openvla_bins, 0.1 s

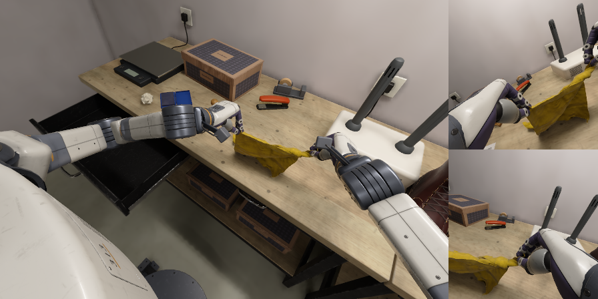R 252 7 576, -27 17 95, 59 -75 30, 0, tips 15 43 124, 23 53 125, 6 54 125, -10 43 56, -22 42 51. L 43 -63 631, 40 41 82, -52 84 -18, 0, tips 14 -40 125, 24 -48 125, 6 -49 126, -11 -43 56, -22 -42 51. Base. Camera 1510, 3 -64 -77

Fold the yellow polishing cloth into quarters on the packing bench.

129 121 121 125 127 129 0 128 128 128 128 128 128 128 128 128 128 128 128 128 128 128 130 118 123 122 129 130 0 128 128 128 128 128 128 128 128 128 128 128 128 128 128 128 128 128 128
